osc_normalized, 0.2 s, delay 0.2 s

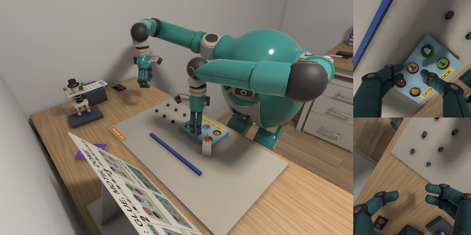R 424 -321 118, -1 0 -100, 76 65 -1, 47, tips 0 -33 129, 12 32 130, -12 32 130. L 432 12 58, 1 1 -100, -82 -57 -2, 34, tips 0 26 145, 12 -25 146, -12 -25 146. Base. Camera 880 443 557, -51 -63 -59, -75 66 -5

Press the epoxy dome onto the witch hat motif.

[0.000, 0.000, 0.000, 0.000, 0.000, 0.000, 0.25, 0.000, 0.000, 0.000, 0.000, 0.000, 0.000, 0.000, 0.000, 0.000, 0.047, 0.036, -0.035, 0.058, -0.070, -0.002, 0.46, 0.000, 0.000, 0.000, 0.000, 0.000, 0.000, 0.000, 0.000, 0.000, 0.000, 0.000, 0.000]
